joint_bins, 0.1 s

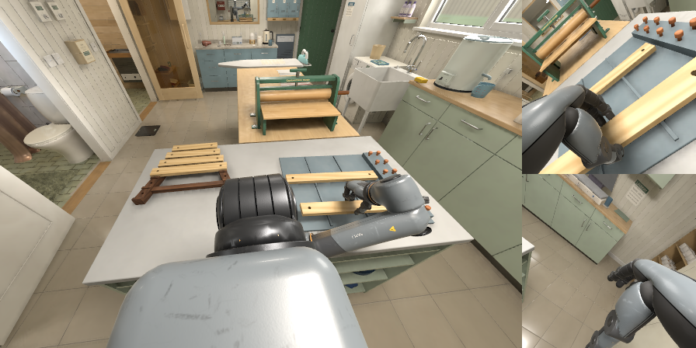R joints 80 53 -44 95 -116 94 -129, 586 -69 339, 0 0 -100, 100 0 0, 96, tips 17 -13 122, 29 106 123, 6 107 125, -18 107 121. L joints 3 7 2 119 -33 -114 69, 427 397 81, 0 -1 -100, -7 -100 1, 40, tips 17 -19 123, 26 -75 125, 6 -75 125, -13 -41 58. Torso joints 709. Base. Head 83 45. Camera 60 81 586, 8 71 -70, 99 -12 0

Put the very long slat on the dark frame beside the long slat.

128 128 128 128 128 128 128 255 128 128 128 128 128 128 128 128 128 128 128 128 130 134 139 127 134 131 121 67 128 128 128 128 128 128 128 128 128 128 128 128 128 128 128 128 128 128
